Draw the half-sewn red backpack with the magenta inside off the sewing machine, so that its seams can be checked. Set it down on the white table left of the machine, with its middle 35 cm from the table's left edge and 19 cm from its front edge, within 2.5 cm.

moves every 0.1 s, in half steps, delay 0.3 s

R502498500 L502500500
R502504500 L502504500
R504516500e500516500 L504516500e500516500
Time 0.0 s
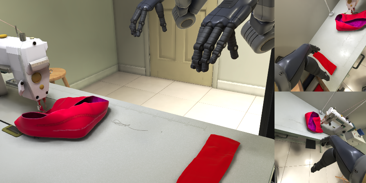C523 R511543487500600500414500449096t515488623i521606624m504606625r487607622l472604602e553541558 L542542390500600500586500551096t515512623i521394624m504394625r487393622l472396602e593542449

R504530500e496532500 L504530500e498532500
R502542498e500544498 L502544498e500544500
R502548498e508548497 L502548498e506546499
R504546500e508546499 L504546500e506544499
R504540500e502540500 L504540500e500540500
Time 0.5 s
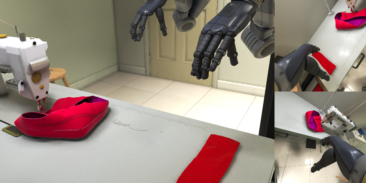C523 R511548487500600500414500449096t515488623i521606624m504606625r487607622l472604602e553544558 L542547390500600500586500551096t515512623i521394624m504394625r487393622l472396602e594546449

R502538500e498538500 L502538500e500540500
R502538500e498538500 L502538500e500540500
R502538500e498538500 L502538500e498538500
R502536500e496538500 L502536500e496538500
R502528500e488534501 L504528500e490534499
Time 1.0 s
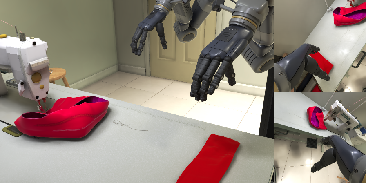C523 R511561487500600500414500449096t515488623i521606624m504606625r487607622l472604602e555556558 L542560390500600500586500551096t515512623i521394624m504394625r487393622l472396602e595558449

R504514500e484520501 L504514498e490520499
hold
hold
R502498500
hold
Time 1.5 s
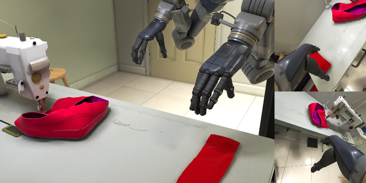C523 R511568487500600500414500449096t515488623i521606624m504606625r487607622l472604602e553566558 L542567389500600500586500551096t515512623i521394624m504394625r487393622l472396602e593567449

Lt500499500i500501500m500502500r500502500l500501501
L496500502498504500500t500490501i500510501m500510500r500510500l500507504
L488498503496508500500t500489501i500513501m500512500r500512500l500508504
L474494506494516503500t500485501i500514501m500512500r500512500l501508504
L459492512490524503500t500487500i500512500m500512500r500512500l501509504
L441492515486530501500t500487500i500512500m500512500r500512500l500507503
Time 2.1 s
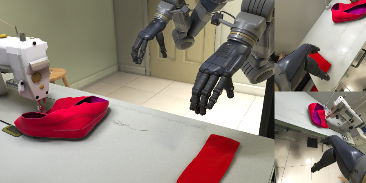C523 R511568487500600500414500449096t515488623i521606624m504606625r487607622l472604602e553565558 L542567390500600499586500550096t515509624i521398625m504397625r488396622l472398603e593567449

L425490518484534503500t500495500i500510500m500512500r500512500l500510502
L415488521484534503500t500495500i500505500m500505500r500505500l500506501
L410488524484534503500t499500500i500501500m500501500r500504500l500505500
L406488524486534503500t500487499i500506499m500502499l500503500e467472493
L406490522486534503500t500497500i500501500m500502500e467468491
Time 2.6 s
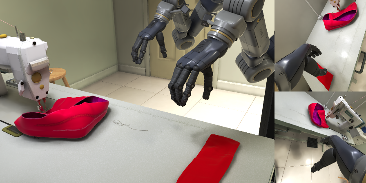C523 R511568487500600500414500449096t515488623i521606624m504606625r487607622l472604602e553565558 L528565393498599489596505528057t515490624i521418626m504417625r488416622l472411609e590565448

L406492522484534503500t501489499i500506499m500504499e469468487
L406494522484534505500t500503500i500497500m500501500
L406496524484536505500
L406496524484536503500m500499501
L408500522486534503500
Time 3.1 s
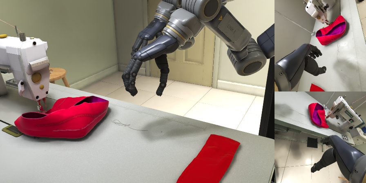C523 R511568487500600500414500449096t515488623i521606624m504606625r487607622l472604602e553565558 L501562399491597477600508495046t515483624i521423625m504421625r488420622l472418610e581557445

L408504522486534505500
L415506519484534505500
L425510518484534505500
L441516515486534505500
L457520510486532503500
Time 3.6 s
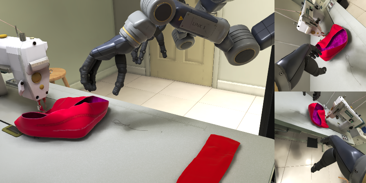C523 R511568487500600500414500449096t515488623i521606624m504606625r487607622l472604602e553565558 L474562405479592468592507461050t515485624i521420625m504420625r488420622l472418610e572546436

L476518506490526503500
L492514503494516504500
L500510500498508502500
L502504500
hold
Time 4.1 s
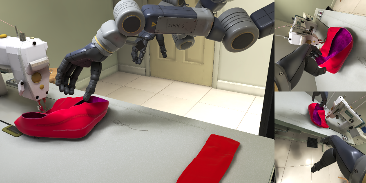C523 R511568487500600500414500449096t515488623i521606624m504606625r487607622l472604602e553565558 L458567408467587464576502436050t515485624i521420625m504420626r488420622l472418610e566534427

hold
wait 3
L506498499
L508496499
hold
hold
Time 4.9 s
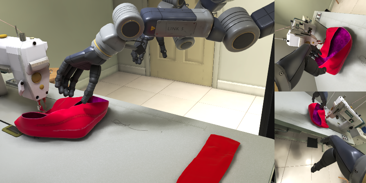C523 R511568487500600500414500449096t515488623i521606624m504606625r487607622l472604602e553565558 L457568408466587464574502433050t515485624i521420625m504420626r488420622l472418610e566534426

L504506500498502502500
L508516499
L514530501498502500500
L518542498498504500500t500496500i500504500m500505499r500504500l500503500
L520546496498506500500t500495500i500505500m500505499r500505500
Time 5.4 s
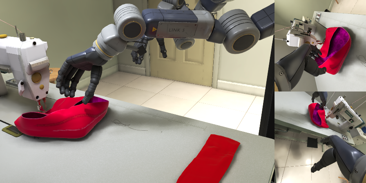C523 R511568487500600500414500449096t515488623i521606624m504606625r487607622l472604602e553565558 L458569408465586464573502432050t515485624i521420625m504420626r488420622l472418610e567535427

L521546492498506500500t500495500m500505500r500505500l500503500e513528507
L521538488498504502500t500496500i500504500m500504500r500505500l500503500
L517530489498504502500t500497500i500504500m500504500r500505500l500503500
L513518491t500497500i500504500m500505500r500505500l500503500
L509510493t500497500i500504500m500504500r500505500l500503500
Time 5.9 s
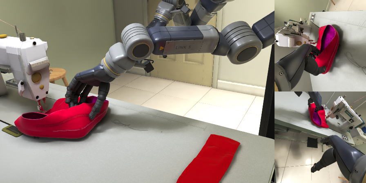C523 R511568487500600500414500449096t515488623i521606624m504606625r487607622l472604602e553565558 L463581407463586464571501429040t515481624i521425625m504426625r488425622l472421610e570543429

Lt500497500i500504500m500504500r500505500l500504500
Lt500497500i500504500m500504500r500505500
Lt500496500i500504500m500504500r500505500l500504500
Lt500496500i500504500m500504500r500505500l500504500
Lt500496500i500504500m500504500r500505500l500504500
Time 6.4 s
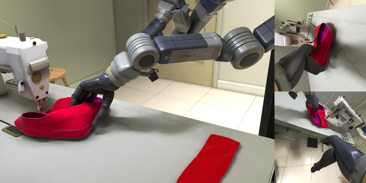C523 R511568487500600500414500449096t515488623i521606624m504606625r487607622l472604602e553565558 L464585406462585464570501428030t515477624i521431625m504432625r488433622l472426610e572547429

Lt500496500i500504500m500504500r500505500l500505500
Lt500496500i500504500m500504500r500505500l500505500
Lt500496500i500504500m500504500r500505500l500506500
Lt500496500i500504500m500504500r500505500l500506500
Lt500496500i500504500m500504500r500505500l500506500
